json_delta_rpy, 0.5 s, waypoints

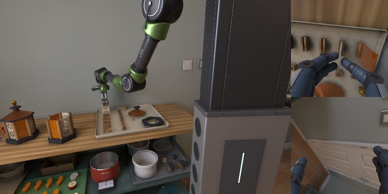R 476 -258 247, 84 -8 -54, 53 -5 84, 126, tips 0 -75 146, 12 74 147, -12 74 147. L 533 609 112, -7 -2 -100, 96 26 -7, 5, tips 0 11 145, 12 -10 147, -12 -11 147. Base. Camera -594 288 487, 96 1 -29, 0 -100 -3

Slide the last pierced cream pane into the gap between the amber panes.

{"right": {"position": {"x": 0.2, "y": 0.0, "z": -0.1}, "index": {"index_x": 0.0, "index_y": -0.1, "index_z": 0.0}, "middle": {"middle_x": 0.0, "middle_y": -0.1, "middle_z": 0.0}}, "left": {"position": {"x": 0.3, "y": 0.5, "z": 16.4}, "grip": 0.00, "thumb": {"thumb_x": 0.0, "thumb_y": -7.9, "thumb_z": -3.1}, "index": {"index_x": 0.0, "index_y": 6.4, "index_z": -2.1}, "middle": {"middle_x": 0.0, "middle_y": 7.0, "middle_z": -2.3}}}
